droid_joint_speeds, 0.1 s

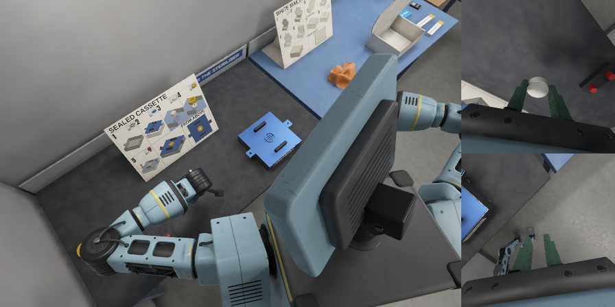R joints 115 56 -122 115 91 -69 -124, 396 -288 160, 0 0 -100, 2 -100 0, 22. L joints 61 79 -76 140 57 -86 -61, 274 356 117, 11 17 -98, -83 56 1, 38. Torso joints 512. Base. Camera -18 282 1089, 41 -9 -91, -18 -98 2

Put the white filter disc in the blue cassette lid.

[-0.03, -0.02, -0.01, -0.02, 0.00, 0.02, -0.01, 0.80, 0.43, -0.92, -0.32, -0.25, -0.04, -0.35, -0.10, 0.71, 0.006, 0.000, 0.000, 0.00]
